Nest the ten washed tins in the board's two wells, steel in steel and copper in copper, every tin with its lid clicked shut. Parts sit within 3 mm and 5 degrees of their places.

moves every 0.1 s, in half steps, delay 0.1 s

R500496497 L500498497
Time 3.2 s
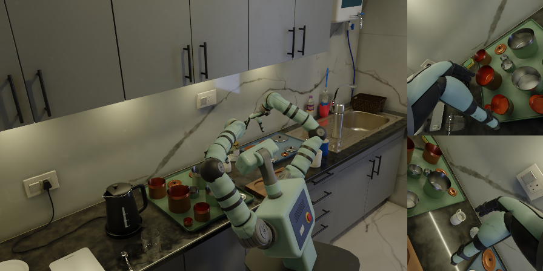C523 R561686696500600500413500549081t513490603i518589604m503590605e638684665 L507689616500600500587500451081t513510603i518411604m503410605e500659535

R504490495 L502490496e504492499
R505476494501500502500e507476495 L505474494501500502500e516474491
R509458491e510456493 L509458491e524454488
R509446491501500502500e508442494 L509448491501500502500e525446490
R505440494e502438496 L505442494e523446494
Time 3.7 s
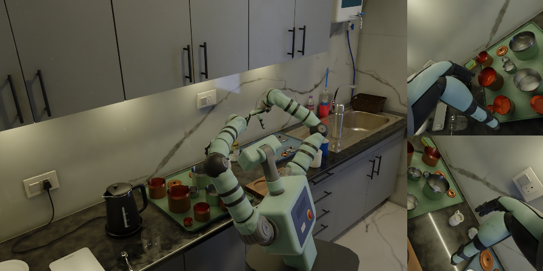C523 R562679695499600500413499549081t513490603i518589604m503590605e639679663 L508682615499600500587501451081t513510603i518411604m503410605e504653533

R499450498e501446502 L499452498e515452497
R496460501e503452505 L496460501e510456498
R496462501e505452504 L496462501e510458498
R499460498e505454504 L499462498e508458497
R500462497e503454505 L499462496e506458498
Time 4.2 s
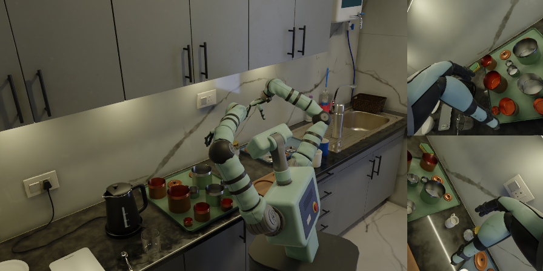C523 R562667696499600500413499549081t513490603i518589604m503590605e641663662 L508670615499600500587501451081t513510603i518411604m503410605e509639532

R499464498500500500500e503454505 L498464497e506460498
R496476498e504460509 L497476500500500497500e501464502
R494492499 L496492501e498482504
R496498501500500500500 L496500501
L496500498
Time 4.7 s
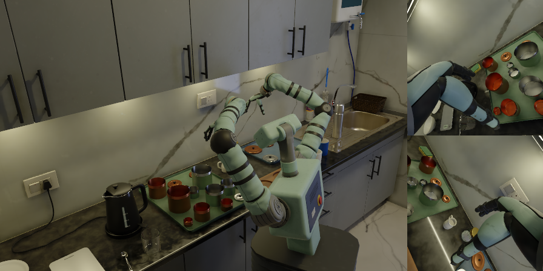C523 R561662696500600500413500549081t513490603i518589604m503590605e642652663 L508664616500600500587500451081t513510603i518411604m503410605e511629531

hold
hold
Rt500502501i500498501m500497500 L496494483500498500500e488506494
Rt500508501i500492501m500492500 L484496470500496500500e472514485
Rt500511501i500489501m500488500 L464496452500494500500e458522471
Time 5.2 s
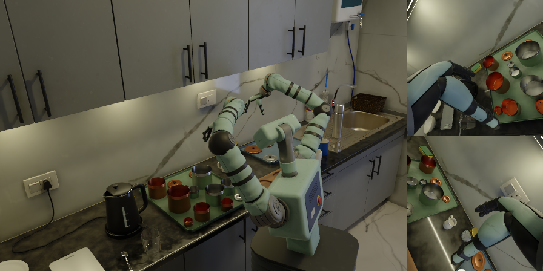C523 R561661696500600500413500549081t513491604i518588605m503588605e642653663 L506664614500600500588500452081t513510603i518411604m503410605e509630530

Rt500513500i500488500m500488500 L448496436500490500500e458522454
Rt500512500i500489500m500488500 L440498425500488500500
Rt500512500i500489500m500488500 L438496419498486501500
Rt500513500i500488500m500488500 L440496415498486501500
Rt500506500i500490500m500493500 L442498414498488501500
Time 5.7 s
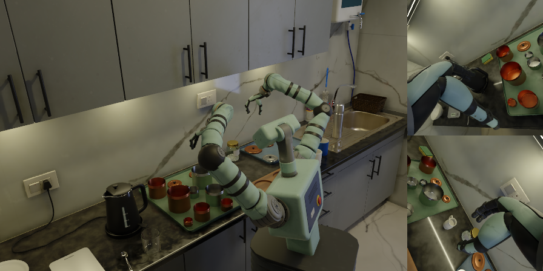C523 R561661696500600500413500549048t513509605i518569606m503570605e642653664 L491664595500600501592500461081t513510603i518411604m503410605e500635515

Rt500504500i500495500m500495500 L444502410498488501500
Rt500503500i500497500m500496500 L447504407500486500500
Rt500499500m500499500 L451506405500486500500
Rt500507499i500494499m500497499 L455508405497486500500
Rt500502500i500500499m500499500 L461510403497486500500
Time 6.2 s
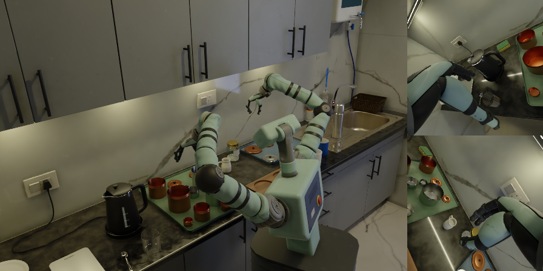C523 R561661696500600500413500549034t513515605i518562605m504562605e642653664 L477666573500600501596501471081t513510603i518411604m503410605e498644494

Rt500505499i500497499m500498499 L467512401498486501500
Rt500499500i500503500m500500501 L472514400498486501500
Ri500502501 L476516400499486498500e508556435
L482516401499488498500
L485520398498488501500
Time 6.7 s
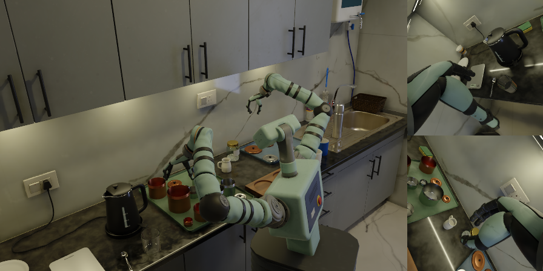C523 R561661696500600500413500549031t513518604i518561605m504561606e642653664 L468671543500600501599500485081t513510603i518411604m503410605e500657474

L488520399498486501500
L489520400497486500500
L491518406497488500500
L492516415498488501500
L494512436500490500500
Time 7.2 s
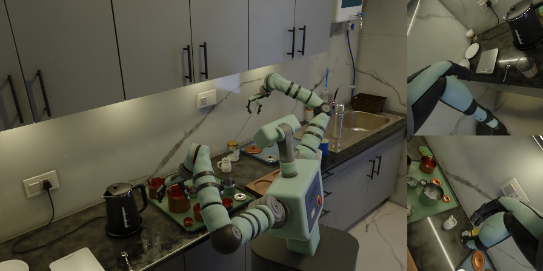C523 R561661696500600500413500549032t513517604i518562606m504561606e642653664 L464677517499600501600501497081t513510603i518411604m503410605e507674458

L496508459
L499502481497498500500
hold
hold
hold
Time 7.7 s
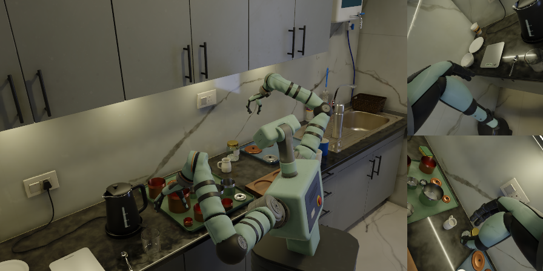C523 R561661696500600500413500549032t513517604i518562606m504561606e642653664 L463679509500600500600500501081t513510603i518411604m503410605e511680454

hold
hold
R503496498 L503496498
R505496497 L505494497
hold
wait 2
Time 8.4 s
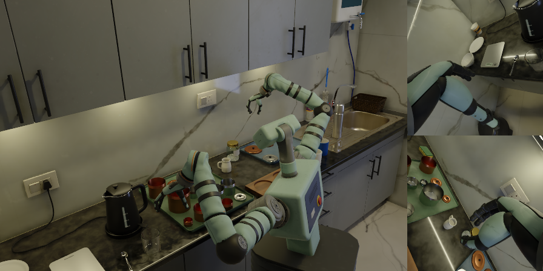C523 R561661696500600500413500549032t513517604i518562606m504561606e642653663 L464679509500600500600500501081t513510603i518411604m503410605e511680454

B500498497
B499490487
B498478472
R512500511 B497465458
B495455446
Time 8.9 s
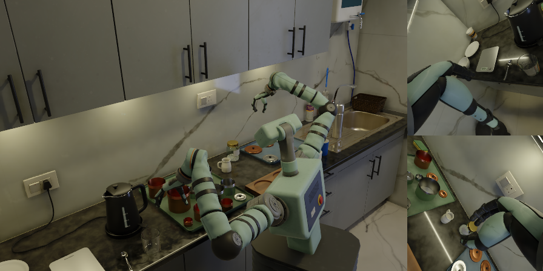C523 R572660701500600501416500554032t513517604i518562606m504561606e649653665 L463680521500600501600500495081t513510603i518411604m503410605e509680462

B494449437
R507500500500500500500 B494447433
B494448435
B494452441
R498492490 B496460450
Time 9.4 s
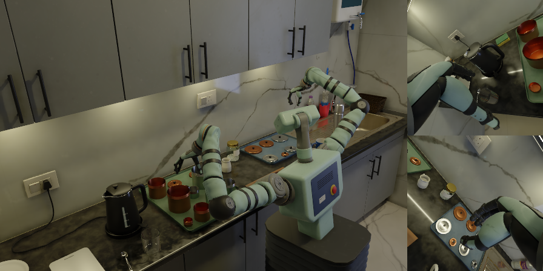C523 R627661726500600500432500573032t513517604i518562606m504561606e690653670 L478679576500600500596500471081t513510603i518411604m503410605e506680505

B497471463
B498483479
hold
hold
hold
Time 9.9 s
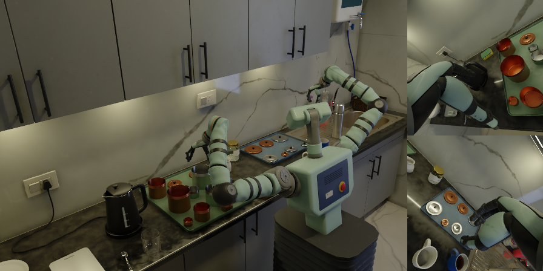C523 R649661730500600500439500579032t513517604i518562606m504561606e710652668 L487679595500600500592500462081t513510603i518411604m503410605e509680526

hold
hold
R510500503
hold
hold
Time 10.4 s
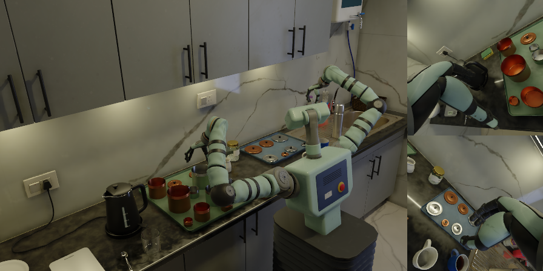C523 R648661730500600500439500579032t513517604i518562606m504561606e710653669 L486679595500600500593500462081t513510603i518411604m503410605e509680526

hold
R502498499
R509502513498504504500
R520512535498510511500
R531526559495516518500
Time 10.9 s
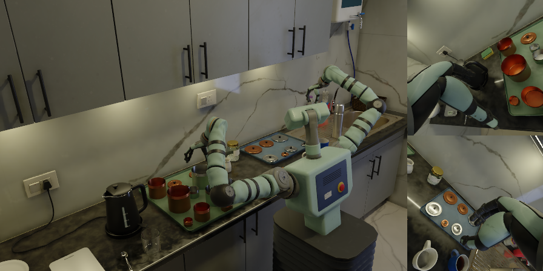C523 R649661732498600499441499580032t513517604i518562606m504561606e710653669 L486679595500600500593500462081t513510603i518411604m503410605e509680526

R541544583493522522500
R547566606490528524500
R549590619490534524500e507550551
R547614626491536519500e502558559
R540638623492534513500e494560565
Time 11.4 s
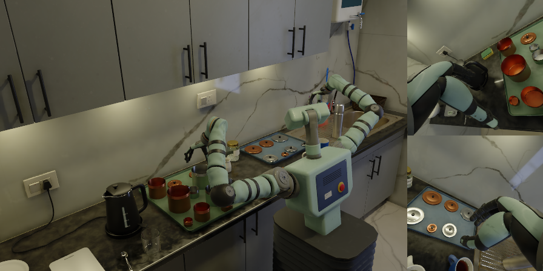C523 R659680759475597493463497593032t513517604i518561606m504561606e713664680 L486679595500600500593500462081t513510603i518411604m503410605e509680526

R531656617492532506500e483560566
R520664606495530496500e471558567
R509662589499524488500e464552564
R500650573503516481500e455542561
R494628561507508475500e449536556
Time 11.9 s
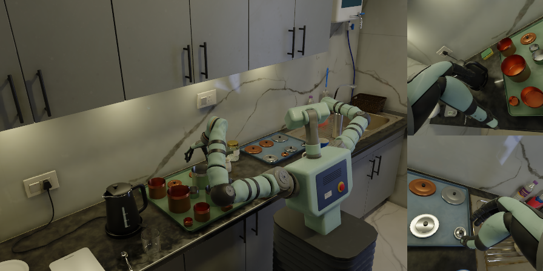C523 R665724789474596493488503599032t513517604i518561606m504561606e707680698 L486679595500600500593500462081t513510603i518411604m503410605e509680526

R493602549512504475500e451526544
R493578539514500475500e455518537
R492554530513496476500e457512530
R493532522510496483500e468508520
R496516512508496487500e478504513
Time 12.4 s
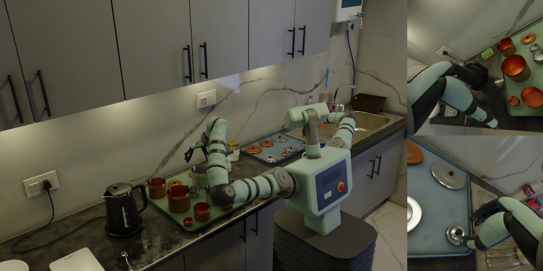C523 R663748801495600502488497599032t513517604i518561606m504561606e695687709 L486679595500600500593500462081t513510603i518411604m503410605e509680526

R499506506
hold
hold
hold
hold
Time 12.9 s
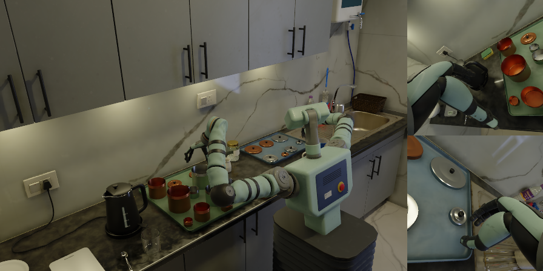C523 R663750803499600505486495599032t513517604i518561606m504561606e692687711 L486679595500600500593500462081t513510603i518411604m503410605e509680526

hold
hold
R496494505500502500500
R492492513500506500500
R484494523500510500500
R482496530502512499500
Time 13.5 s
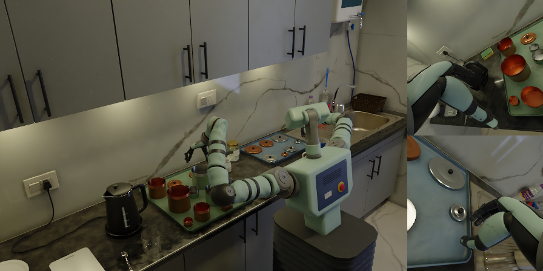C523 R662749805499600505488495599032t513517604i518561606m504561606e690688712 L486679595500600500593500462081t513510603i518411604m503410605e509680526

R484500526502512499500
R489500520501508502500
R496500508501504502500
R500498500502502499500
hold
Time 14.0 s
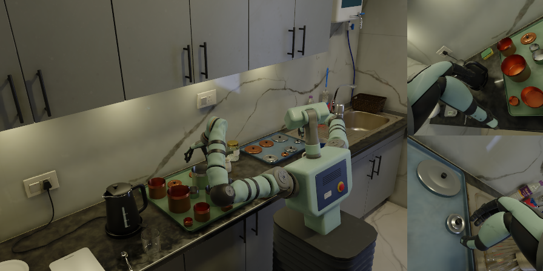C523 R658750811499600505497495600032t513517604i518561606m504561606e681692716 L486679595500600500593500462081t513510603i518411604m503410605e509680526

hold
R492488496500498500500
R480480492500496500500
R464480486500494500500
R449486482500492500500
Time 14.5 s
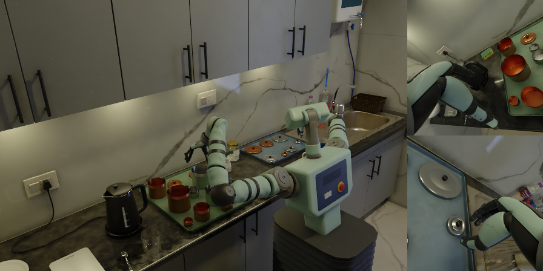C523 R656748811500600505496495600032t513517604i518561606m504561606e681690716 L486679595500600500593500462081t513510603i518411604m503410605e509680526

R452492484500492500500
R465496488501492502500
R483498493
hold
R500496497
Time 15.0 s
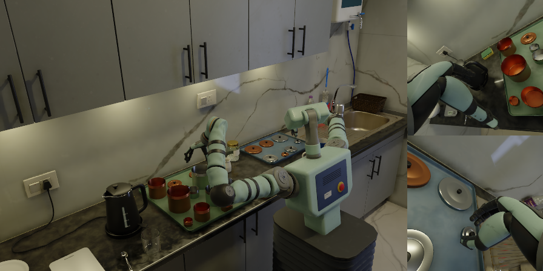C523 R646747808499600506489494599032t513517604i518561606m504561606e680689716 L486679595500600500593500462081t513510603i518411604m503410605e509680526

hold
B500499500
B500490500
B500476500
B501465500
R515508507498500501500 B501463500
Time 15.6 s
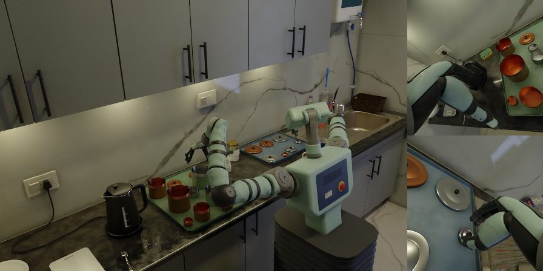C523 R648745809500600506489494599032t513517604i518561606m504561606e684689719 L488680596501600501593500462081t513510603i518411604m503410605e513680529

B501470500
B500485500
hold
hold
hold
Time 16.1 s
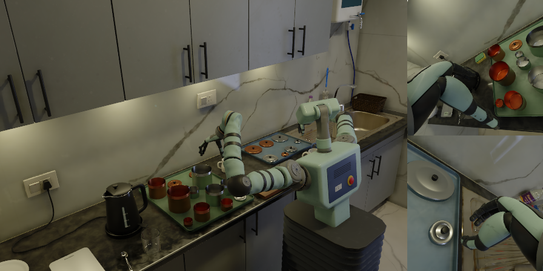C523 R660748819499600505489495599032t513517604i518561606m504561606e694688727 L501678607499600500593500462081t513510603i518411604m503410605e522680537

hold
hold
hold
hold
hold
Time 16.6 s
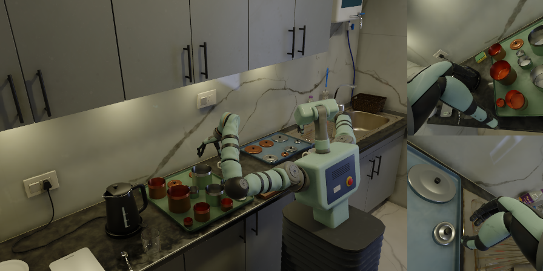C523 R659747819499600505489495599032t513517604i518561606m504561606e693689727 L500679606499600500593500462081t513510603i518411604m503410605e522680537

hold
R491500494
R484506491500498500500
R483510493500496500500
R485510493500496500500
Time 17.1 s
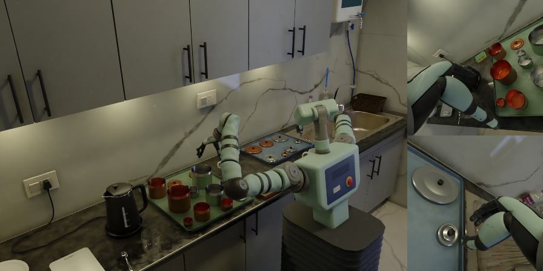C523 R657747817499600505489495599032t513517604i518561606m504561606e693689727 L499679605500600500593500462081t513510603i518411604m503410605e522680537

R491506494
hold
hold
hold
hold
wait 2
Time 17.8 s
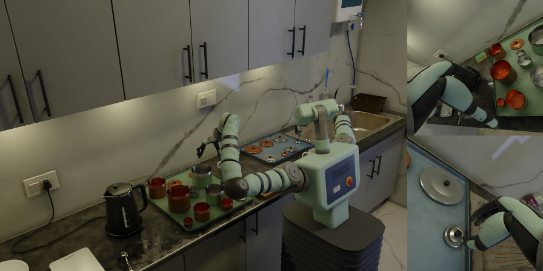C523 R655750817499600505487495599032t513517604i518561606m504561606e692690727 L499679606500600500593500462081t513510603i518411604m503410605e522680537

hold
R502508499t500505501i500494500m500494500
R502520499
R500528497t500505500i500494500m500494499
R500532497t500506500i500494500m500494500
R500526497t500506500i500494500m500494500
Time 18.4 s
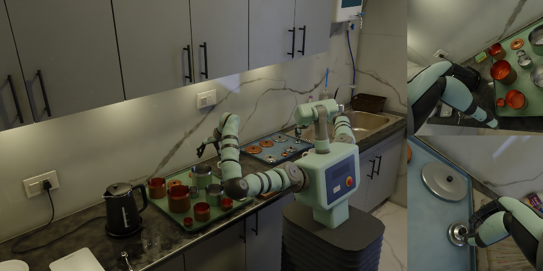C523 R655755817499600505487495599021t513522605i518555606m504555605e691692728 L499679606500600500593500462081t513510603i518411604m503410605e522680537

R500516497t500505500i500494500m500495500
R500506497t500506500i500493500m500494500
R500502497t500506500i500493500m500494500
Rt500501499i500498499m500494499
R502500499t500503499i500496498m500499499
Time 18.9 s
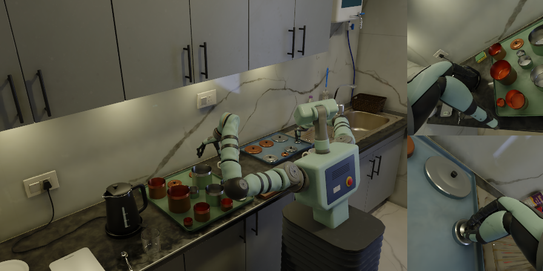C523 R654759817499600505487495599008t513528605i518549607m503547606e691694728 L499679605500600500593500462081t513510603i518411604m503410605e522680537

Rt501509497i499492497m500498498
Rt501514496i499490497m500498499
Rt501515495i499490497m500497499
Rt502516495i499490496
R500496497t502516495i499489496m500496498
R499486496
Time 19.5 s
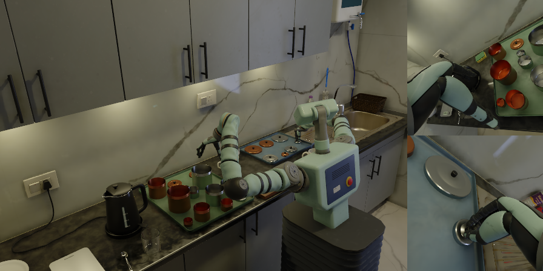C523 R655759817499600505487495599006t512529605i518547606m503546605e690694728 L499679605500600500593500462081t513510603i518411604m503410605e522680537

R493472493500498500500
R475458478500490500500i499488495m501496498
R458452464500484500500
R441456454500482500500
R430464446500480500500e502474496
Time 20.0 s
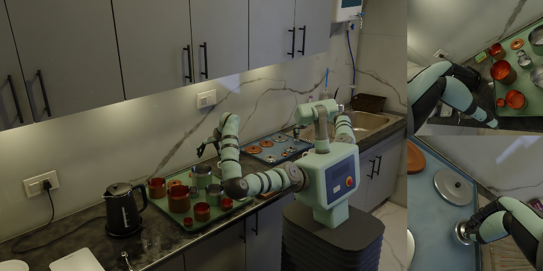C523 R649752813499600505480495598005t512529605i518547606m503546605e693689727 L499679606500600500593500462081t513510603i518411604m503410605e522680537

R424472444500478500500e496476498
R424478444498478501500e492484499
R429482447498480501500
R438484450498482501500
R454486462498486501500
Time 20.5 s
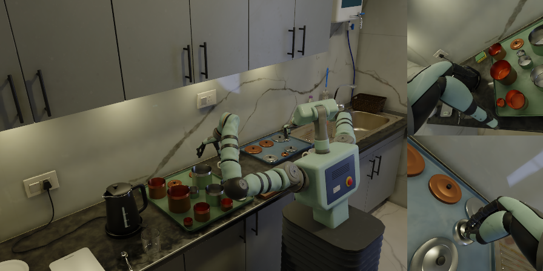C523 R629745798498600505462494592005t512529605i518547606m504546605e693684726 L499679606500600500593500462081t513510603i518411604m503410605e522680537

R467490474500490500500
R485496486
R497496495498498501500
hold
hold
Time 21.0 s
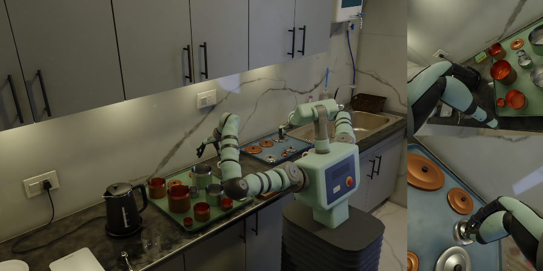C523 R621743792498600505454495589005t512529605i518547606m504546605e692683726 L499679606500600500593500462081t513510603i518411604m503410605e522680537

hold
B500506500
B500516500
B500528500
B500539500
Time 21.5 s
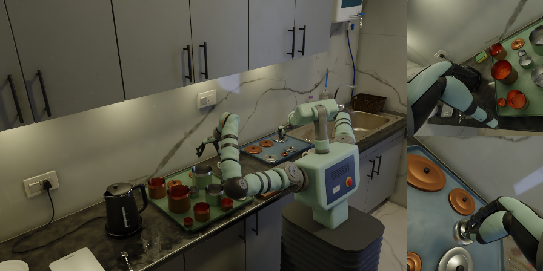C523 R620744791497600504454495589005t512529605i518547606m504546605e689683724 L498678605499600500593501462081t513510603i518411604m503410605e520680535

B500548499
R495494493502500499500 B500555499
B500560500
B500563500
B500563500
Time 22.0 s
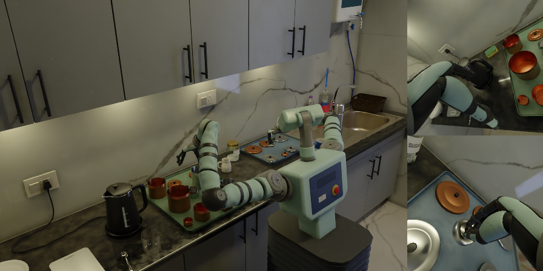C523 R597743774498600505454495589005t512529605i518547606m504546605e667683708 L475679587500600500593500462081t513510603i518411604m503410605e498680518

B500562500
Rt503516494 B500558500
B500552500
B500544500
B500535500
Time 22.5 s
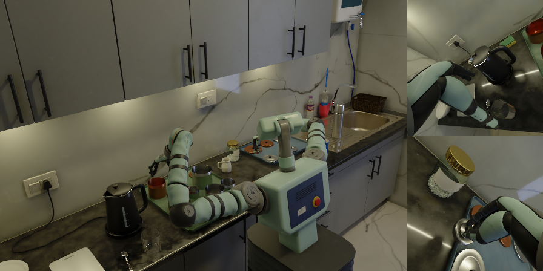C523 R571743753498600505455495589005t513529605i518548606m504546605e642683688 L448679566500600500592500462081t513510603i518411604m503410605e472680498

B500524500
B500512499
hold
hold
hold
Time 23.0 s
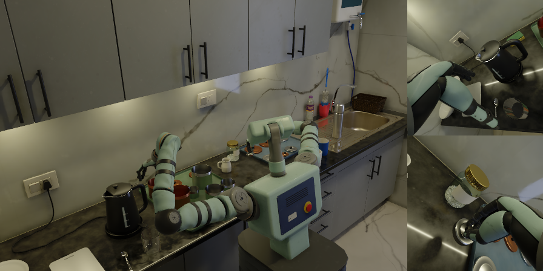C523 R563743746498600505455495589005t513529605i518548606m504546605e633683680 L440679560500600500592500462081t513510603i518411604m503410605e463679492

hold
hold
hold
hold
hold
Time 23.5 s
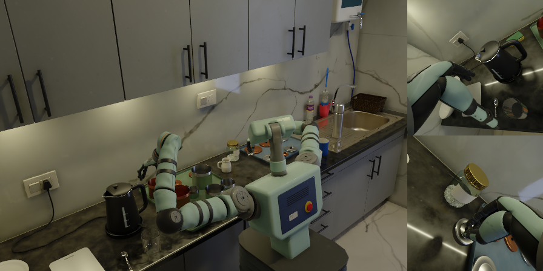C523 R563743747498600505455495589005t513529605i518548606m504546605e633683681 L440679560500600500592500462081t513510603i518411604m503410605e463680492

R499482496
R489464488500496500500
R466454472500488500500
R442452455500482500500
R425462445500478500500
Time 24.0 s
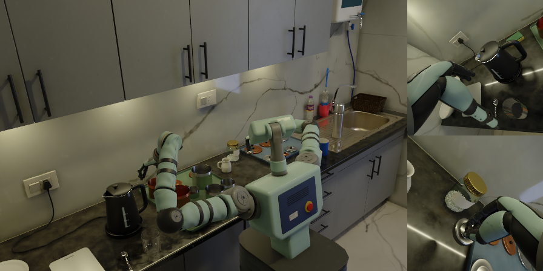C523 R559737744497600505451495587005t513529605i518548606m504546605e633681680 L440679561500600500592500462081t513510603i518411604m503410605e463680492

R415476438500478500500
R414484436500478500500
R414488436498476501500e453492506
R414488436498476501500e447490505
R412488434500476500500
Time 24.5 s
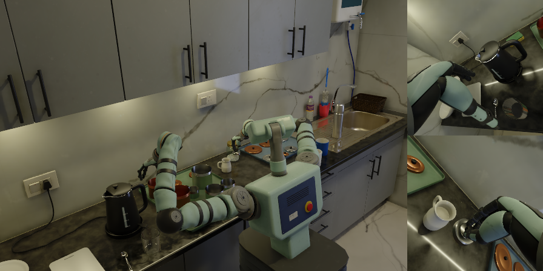C523 R536731727497600504434495575005t513529605i518548606m504546605e623679682 L440679561500600500592500462081t513510603i518411604m503410605e463680492

R414488433500476500500
R415488435500476503500
R415490438500476503500
R415490438500476500500
R415488435500478500500e425502491
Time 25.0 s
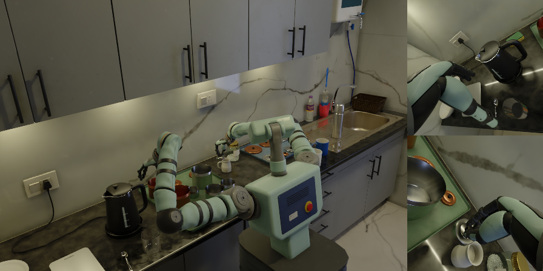C523 R512729709496600503418495557005t513529605i518548606m504546605e606678683 L440679560500600500592500462081t513510603i518411604m503410605e463680492

R415488435501478502500e425502487
R415488435500476503500e424504482
R414488436500476503500
R416490436501476502500
R418496438501478502500
